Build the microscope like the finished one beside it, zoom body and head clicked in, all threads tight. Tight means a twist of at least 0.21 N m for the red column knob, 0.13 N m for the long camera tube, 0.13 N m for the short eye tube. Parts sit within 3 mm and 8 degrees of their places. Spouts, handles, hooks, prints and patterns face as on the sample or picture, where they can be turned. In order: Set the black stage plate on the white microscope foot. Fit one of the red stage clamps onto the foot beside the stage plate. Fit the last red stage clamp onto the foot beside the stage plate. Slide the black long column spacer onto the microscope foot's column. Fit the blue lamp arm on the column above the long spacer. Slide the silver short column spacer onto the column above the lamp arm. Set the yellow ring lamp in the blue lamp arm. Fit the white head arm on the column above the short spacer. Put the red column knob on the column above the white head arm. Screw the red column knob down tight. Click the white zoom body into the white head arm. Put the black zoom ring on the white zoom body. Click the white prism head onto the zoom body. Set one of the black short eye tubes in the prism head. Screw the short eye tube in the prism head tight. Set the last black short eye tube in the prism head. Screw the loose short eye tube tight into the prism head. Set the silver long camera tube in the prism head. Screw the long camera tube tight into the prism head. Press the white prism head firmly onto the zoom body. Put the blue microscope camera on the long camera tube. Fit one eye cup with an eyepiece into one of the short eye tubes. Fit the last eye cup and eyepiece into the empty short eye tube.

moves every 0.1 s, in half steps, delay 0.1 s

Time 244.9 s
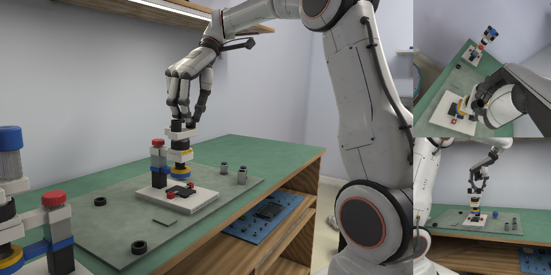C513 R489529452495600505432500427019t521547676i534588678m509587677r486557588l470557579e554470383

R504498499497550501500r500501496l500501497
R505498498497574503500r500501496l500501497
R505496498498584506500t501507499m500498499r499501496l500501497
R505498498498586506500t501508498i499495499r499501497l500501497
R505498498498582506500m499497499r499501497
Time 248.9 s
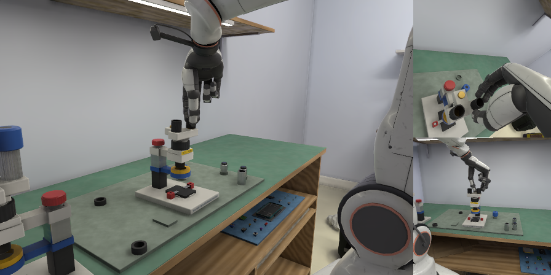C513 R490529451497600504486496599030t521541677i534593679m509592678r486557588l469556580e576464346

R504496501504444501500r500500503l501500502
R504496501504448501500r500501502l501500501
R503498503504450501500r500501502
R501498503504450501500l500500501
R501496503504452501500
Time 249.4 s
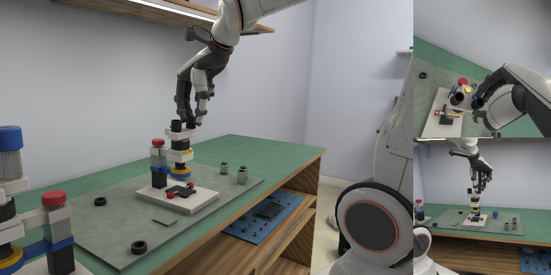C513 R490529451497600505439494579030t521541677i534593679m509592678r486557593l470556584e577465341

R501498503502450501500
R501498503502450501500
R501498504502450501500
R501498503502446501500
R499498502503440499500
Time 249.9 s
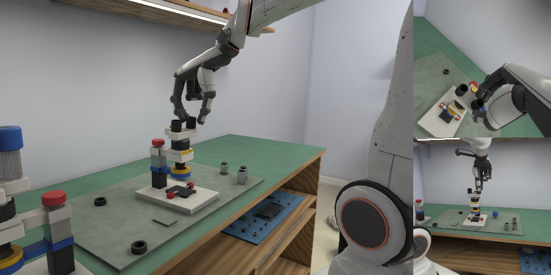C513 R490529451496600505409494541030t521541677i534593679m509592678r486557593l470556585e572464346

R499498502501436498500
R499498504501430498500
R499498504501422496500
R499500502501416496500t500502500i499496500m500497500
R499500502501416496500t500505500i499493500m500494500
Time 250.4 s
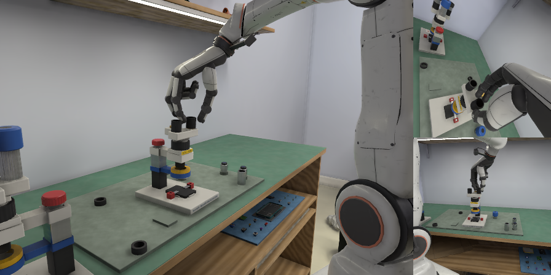C513 R489528452495600506403497475029t521541677i534592679m509592678r486557593l470556585e564465363

R499500502501414496500t500505500
R497500501499434496500t500501500i500498499m500499500
R500500500499470497500t500503499i500497499m500499499r500500499l501500499
R503500499496512499500t500507498i500495498m499498498r500500496l501500496
R504498499496554501500t501509497m499497498
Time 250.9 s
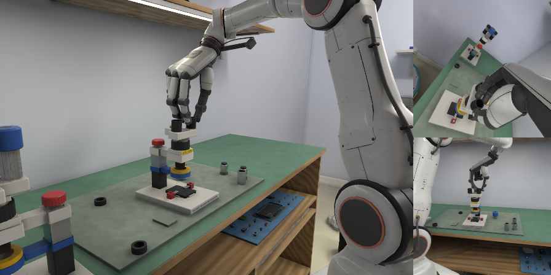C513 R489529452495600505429500430021t521545677i534588678m509587678r486557593l470556584e555470382

R504498499497578503500r500500496l501501496
R503498497496586505500t502508498i499494498m500496499r500500496l501501496
R503498497498588506500r500500496
R505498498500582506500r500501496l500501497
R503496497501572504500r499501496l500501497
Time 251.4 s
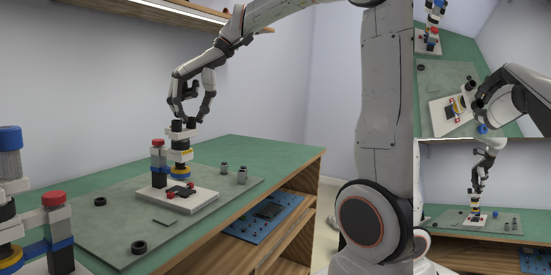C513 R489529452496600504400496496019t521546676i534587678m509585677r486557586l470557578e564465363

R503498497501568504500
R503498497501564504500i498494499r499501497l500501497
R503498497501556503500
R503498497499552502500
R503498497499550502500t502508498r500502498l500501498
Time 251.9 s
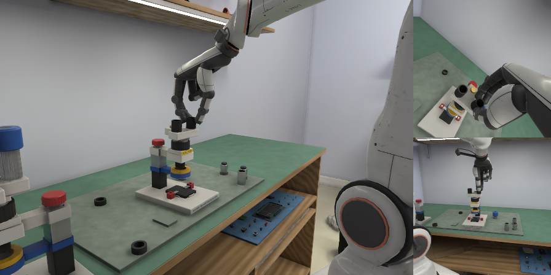C513 R490529451495600504416494554019t521547676i534588679m509586677r486558581l469559574e572464346

R503498497499550502500
R501498496499550502500
R501498498500550500500i499492498r500502499
R501500498500548500500
R501500496499550502500
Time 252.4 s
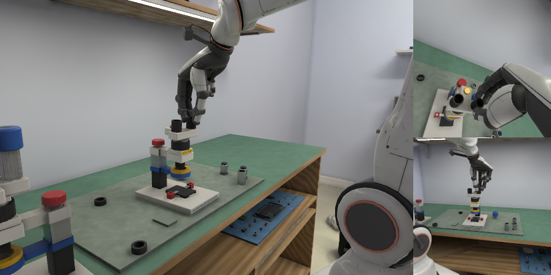C513 R490529451495600504450494587018t521547676i534588679m509586677r486560579l469559572e577465341

R501498496497554501500
R501500498498556499500
R501500498498558499500
R501498498497572501500
R499500497495588502500
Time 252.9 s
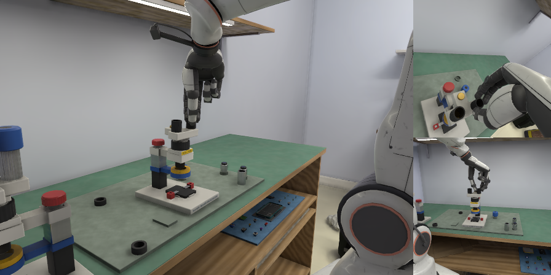C513 R490529451494600505503495600018t522547676i534588679m509586677r486561579l469559572e576464345

R498500499495596502500
R498500499494596500500
R498500499494592500500
R498500499493588502500
R498500499493580502500
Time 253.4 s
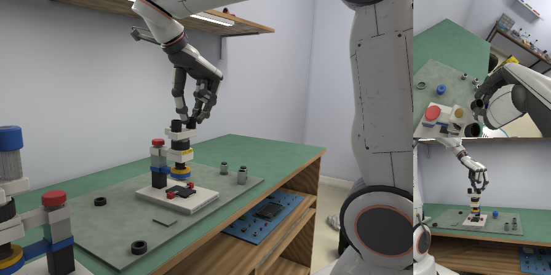C513 R489529450494600507580501560018t522546676i534587679m509585677r486561579l469559572e556465361

R500500500494542500500
hold
R503500499
hold
hold
R503500499499502502500t501507498i498494498m500498499
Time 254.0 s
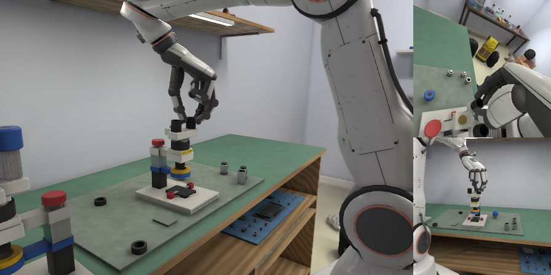C513 R488529450495600505593502536018t521546676i534587679m509585677r486561579l469559572e546468369

Rt500503499i499497499m500499499
R503500499500500500500t500499500i500501500m500501500
R503498499500492500500
R503498499501460498500t500499500i500502500m500502500
R504498499503426497500t500498500i500502500m500503500
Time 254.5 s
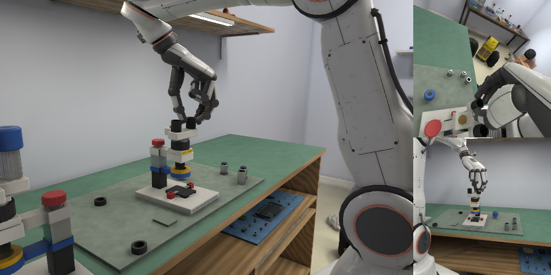C513 R489529450495600505593503537021t521545676i534589679m509586677r486561579l469559572e546468369

R505498498505410498500t500496500i500504500m500504500
R505496498507406498500i500503500
R504496499507406498500t500499500i500503499m500503500r500499502l500499502
R504496499506406500500i500501499r500497509l501497508
R504496499506410500500t500500501m500502501r500498507l501498505
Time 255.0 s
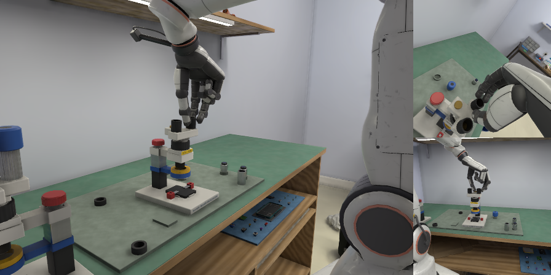C513 R489529451496600504537498593029t521541676i534593678m509590677r486561579l469559572e567464354

R504494499506424500500i500499500l501498508
R504496501506438502500t500499500r500497505l501499506
R503496503504440501500r500497505
R503496503504444501500
R503496503504450501500r500501502l500500501
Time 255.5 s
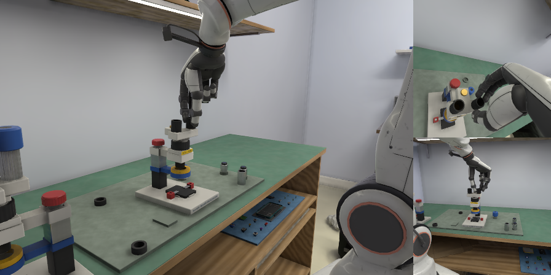C513 R490529451496600504467495594030t521541677i534592678m509593678r486556590l470556583e578465343

R501496503504454501500r500501502
R501496503504452501500
R503498503502452501500
R501498503503452499500r500501501
R501498503503450499500
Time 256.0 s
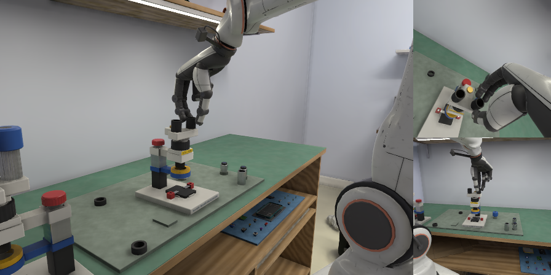C513 R490529451496600505427494569031t521540676i534592678m509593678r486557593l469556584e575465342

R501498503502450501500
R501498503502446501500
R499498502501440498500
R499498502501436498500
R499500502501432498500
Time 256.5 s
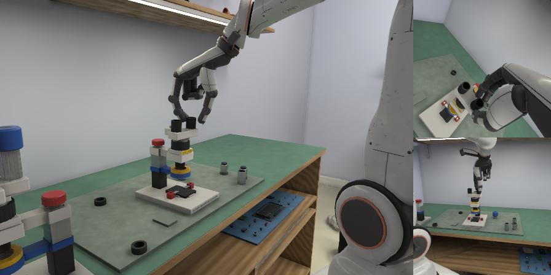C513 R490529451496600506403494523031t521540676i534592678m509593678r486557594l469556584e569464351

R499500502501422496500
R499500502501416496500t500502500i500498500m500498500
R499500502501416496500t500504500i500495500m500495500
R499500502502416494500t500504500m500495500
R498500499500434494500t500504500i500495500m500495500
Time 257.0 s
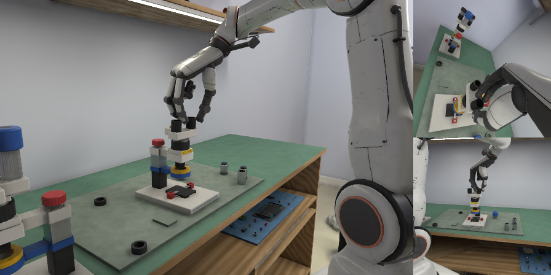C513 R489529452494600507413498451027t521542676i534590678m509590678r486557594l469556584e559467374

R500500500498468495500t500504500i499500500
R503500499496508499500t500502499i499498499m500499499
R504500499496548501500t500505499i499497499m500499499r499500496l501500497
R504498499495574502500i499495499m500498499l501501496
R505498498496584505500t501506499r500500496
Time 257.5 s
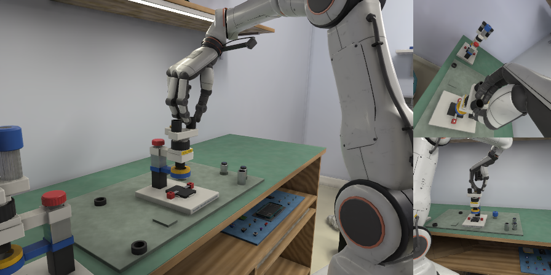C513 R489529452495600505421499439020t521545676i534588678m509586677r486557593l470556584e557469379

R505498498496586505500t502506498m500497499r500500496l501501496
R505498498499584504500t502507498r500501496
R503498497501574504500t502509498i499493498m500496499r500501496l501501497
R504498495501570504500r500501496l500501497
R504498495501566504500r500501496l500501497
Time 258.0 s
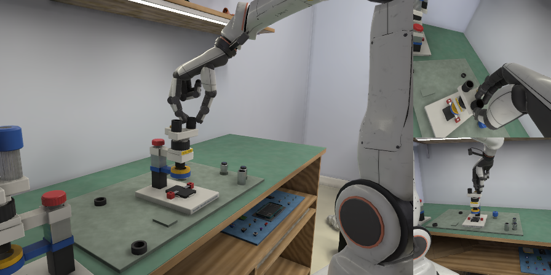C513 R489529452496600504401495511019t521546676i533588678m509585677r486558586l470557578e567464356

R503498497501558503500
R503498497499552502500t502508498r499501497l500501497
R501498496499550502500
R501500496499550502500r500502498
R501500496499550502500
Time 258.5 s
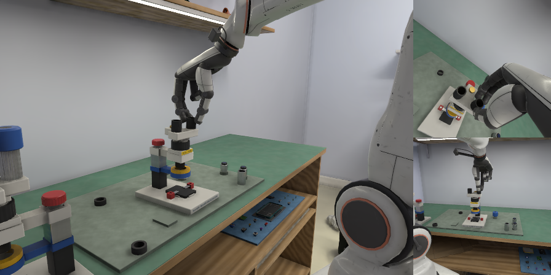C513 R490529451495600504421494562018t521547676i534588678m509585678r486559581l469559573e574464343

R501498496499550502500i499493498r500502498
R501500496500550500500
R501500496500550500500
R501500498497554501500
R501500498497558501500
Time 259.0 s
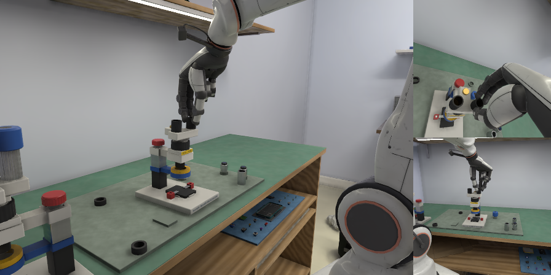C513 R490529451495600504458494591018t521547676i534588678m509585678r486561579l469559572e578465341

R499500497498560499500
R499500497497564501500
R499498497497580501500
R499500497496590501500
R498500499495596502500
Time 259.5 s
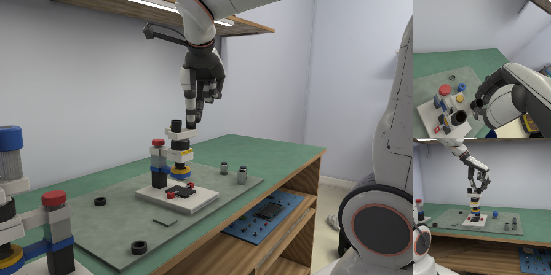C513 R490529450494600505520496598018t522547676i534588678m509585678r486561579l469559572e572464349

R498500499495596502500
R498500499494592500500
R497500501493592502500t500507498
R497500501495570502500t500504499i499497499m500499499
R500500500496530499500t501500500i500501500m500501500
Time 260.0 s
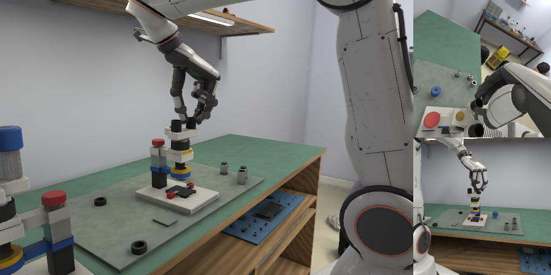C513 R489529450494600506589503545018t522547676i534588678m509584678r486561579l469559572e549467367

Rt501499500
Rt500498500i500502500m500502500
R504498499500476500500t500498500i500502500m500502500
R504498499503438499500t500497500i500503500m500504500
R505496498505414498500m500504500
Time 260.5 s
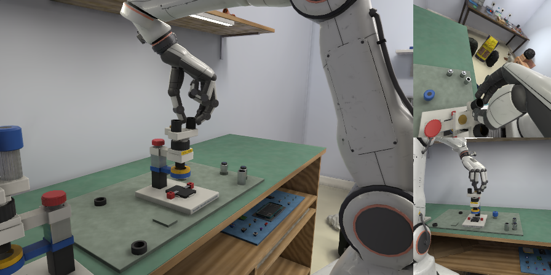C513 R488529450495600504592503540023t521545676i534591678m509587677r486561579l469559572e547468369

R505496498505406498500r500500501l500500501
R504496499507406498500t500499500m500503500r500499502l500499502
R504496499507406498500t500499500r500497509l501497507
R504496499507404498500i500499499r500498506l501498505
R504496499506418500500t500499500r500496506l501498508
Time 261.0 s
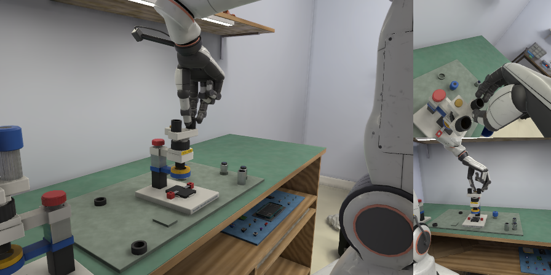C513 R489529451497600503528498596029t521542676i534593678m509592677r486559583l469558575e569464352

R504496499506432502500r500498505l501499506
R502496501506440502500l501498504
R502496501504442501500r500500503l500500502
R504496501504448501500r500501502l500500501
R503498503504452501500
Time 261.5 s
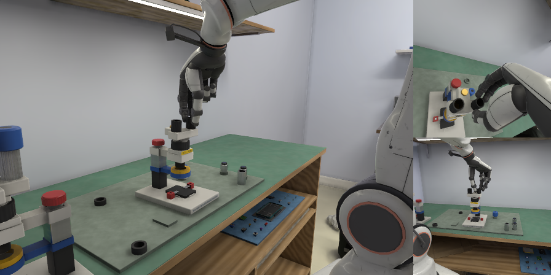C513 R490529450497600504463495593030t521541676i534592678m509592677r486556591l470555584e578465342

R501498503504452501500r500501502
R501498503502450501500
R501498503502452501500
R501498503502452501500
R501496503502452501500
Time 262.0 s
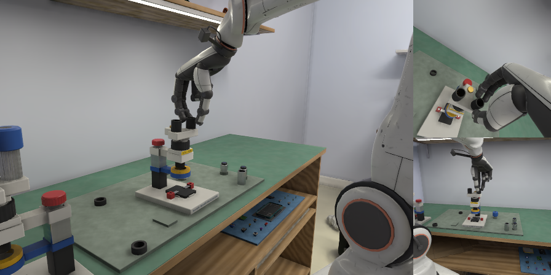C513 R490529451496600505424494565030t521541676i534592678m509592677r486557594l470555585e575465342

R501498503502450501500
R501498503503442499500
R499498502501436498500
R499500502501434498500
R499500502501428496500
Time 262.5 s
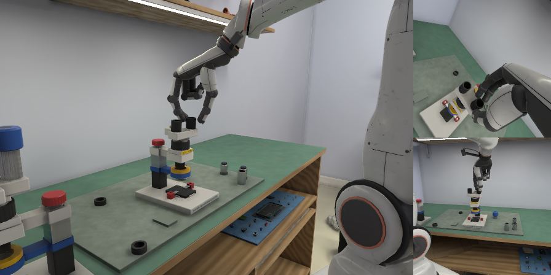C513 R490528451495600506402494517030t521541676i534592678m509592677r486557594l470555585e568464353

R499500502501420496500
R499500502501418496500t500503500i499497500m500496500
R500500500501416496500t500504500
R498500499500420494500i500497500m500496500
R498500499498446495500t500503500i500497500m500496500
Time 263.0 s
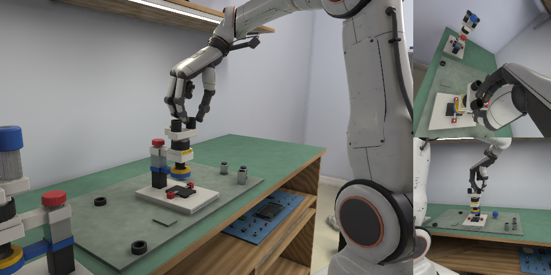C513 R489529452494600507416498445025t521543676i533590678m509589678r486557594l470555585e559467375

R498500499497480497500t500499500i500501500m500501500
Rt500503499i499500500m500500499r500500498l501500499
Rt501507498i499498499m500499499r500500496l501501496
Rr500500496
Ri500497499m500498499r500500496l501501496
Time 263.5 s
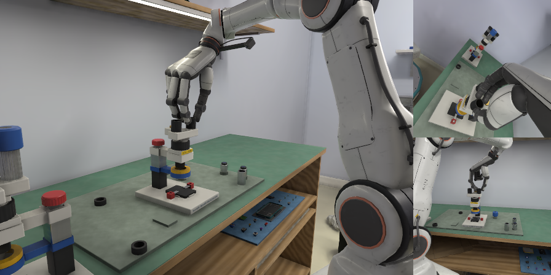C513 R489529452495600505432500427021t522546676i533590678m509587677r486557592l470556583e554470383

Rt500506499m500498500r500500496l501501496
R503498497i500496500r499500496
Rr499501496l500501497
R503498497t501507498i499495499m500497499r500501496l500501497
Rr500501496l500501497
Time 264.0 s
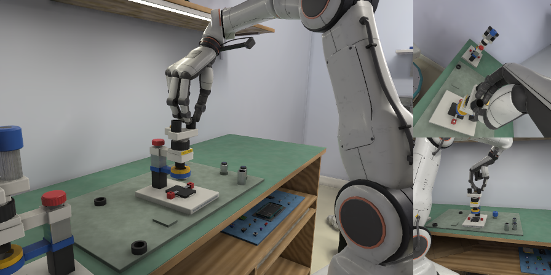C513 R489529452495600505432500427020t521547676i534589678m509586677r486557585l470557577e554470383

Rr500501496l500501497
R503498497500512500500i500496499
R503498497497544501500t501507499r499502498l500501498
R505498498497572503500t502508498
R505498498498582506500t502509498i499495499m500497499r499502499
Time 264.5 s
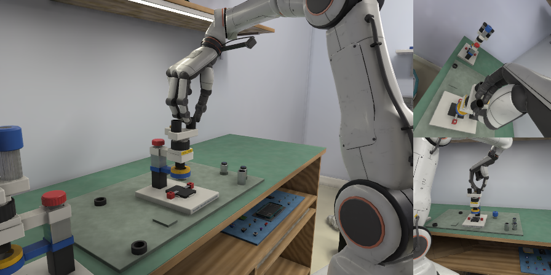C513 R489529452496600504422499438019t521546676i534588678m509586677r486559580l469559573e556469379

R505498498498584506500m500496499r500502499
R505498498498582506500
R504498495501576504500
R504498495501572504500
R503498497501568504500
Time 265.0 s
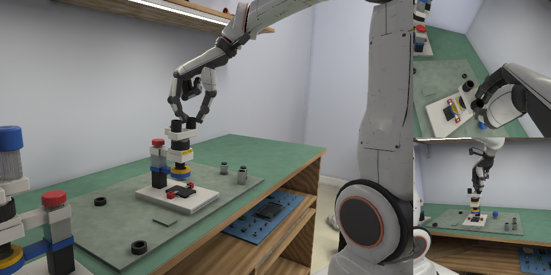C513 R490529451496600503401495509019t521547676i534589678m509586677r486561579l469559572e566464357

R503498497501558503500
R503498497499552502500
R501498496499552502500
R501500496500550500500
R501500496500550500500
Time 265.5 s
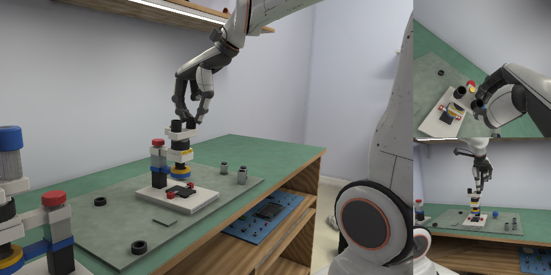C513 R490529451495600503421494561019t521548676i534589678m509586677r486561579l469559572e574464343

R501498496499550502500
R501500496499548502500
R501500496499548502500
R501498496498554499500
R501500498498556499500
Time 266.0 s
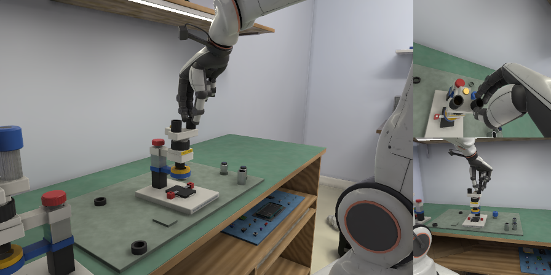C513 R490529451494600504458494590019t522548676i534589678m509586677r486561579l469559572e578465341

R501500498497558501500t502506498i499493497
R501500498497566501500
R499498497496584501500
R499498497496594501500
R498498499496596501500
